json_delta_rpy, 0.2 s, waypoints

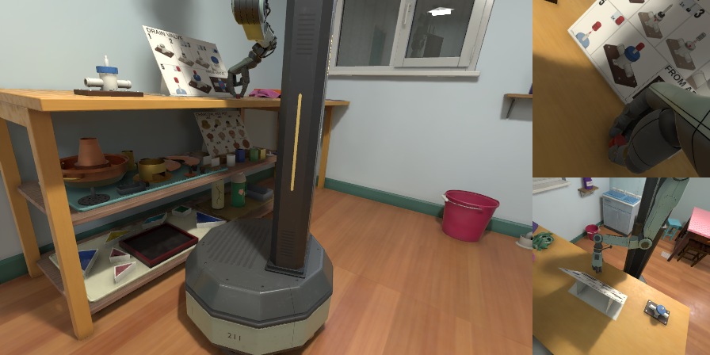R 231 -338 824, 0 0 -100, 100 9 0, 12, tips 19 38 149, 32 67 151, 8 71 150, -14 48 76. Base. Camera -214 868 836, 22 -92 -31, -97 -25 5

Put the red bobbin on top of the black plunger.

{"arm": {"position": {"x": 0.0, "y": -0.2, "z": 19.9}, "rotation": {"roll": -0.5, "pitch": 0.1, "yaw": 3.0}, "grip": 0.00, "thumb": {"thumb_x": 1.2, "thumb_y": 8.7, "thumb_z": -2.4}, "index": {"index_x": -1.4, "index_y": -5.8, "index_z": -2.0}, "middle": {"middle_x": -0.2, "middle_y": -4.2, "middle_z": -1.8}, "ring": {"ring_x": 0.0, "ring_y": 0.0, "ring_z": -2.6}}}
